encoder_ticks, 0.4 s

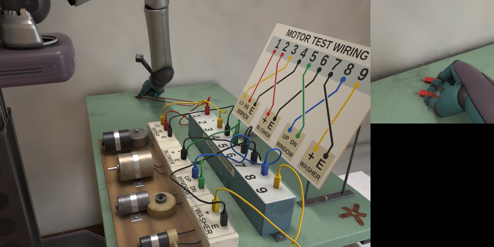R joints -10 77 11 94 -89 -42 67, 396 321 12, -51 42 -75, 62 78 1, 0, tips 17 38 123, 16 58 125, 7 44 68, -10 40 60, -21 40 54. Torso joints 799. Base. Camera 148 -930 489, 30 85 -43, 94 -33 0
1931,2920,2177,3113,1038,1573,2812,0,17,38,123,16,58,125,7,44,68,-10,40,60,-21,40,54,799,0,0,2048

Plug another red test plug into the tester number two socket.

1933,2848,2176,3168,1028,1599,2809,0,20,72,106,23,23,105,7,44,64,-10,41,57,-21,41,51,800,0,0,2048
